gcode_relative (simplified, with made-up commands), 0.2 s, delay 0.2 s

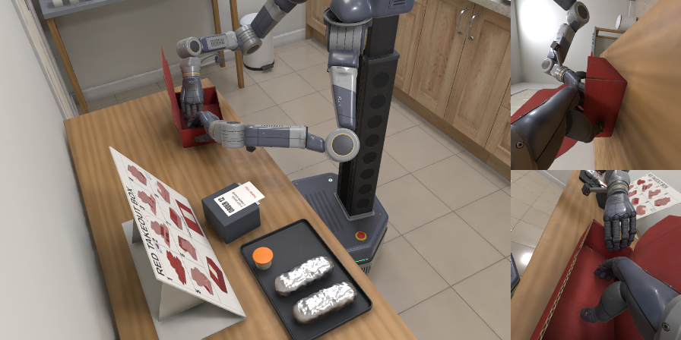R 501 -33 17, 1 0 -100, 19 98 0, 72, tips 16 3 124, 21 91 125, 5 90 125, -13 92 122, -27 94 107. L 527 104 41, 65 -38 -65, 27 93 -26, 14, tips 17 -36 123, 21 -66 126, 4 -64 125, -13 -61 122, -28 -62 109. Base. Camera 558 1266 916, -13 -73 -67, -97 24 -6

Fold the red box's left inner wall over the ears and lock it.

T1 G91 G1 X0.0 Y0.0 Z0.0 A0.0 B0.0 C0.0 S73.7
T2 G91 G1 X0.1 Y-2.0 Z-4.9 A4.5 B4.1 C3.5 S17.3
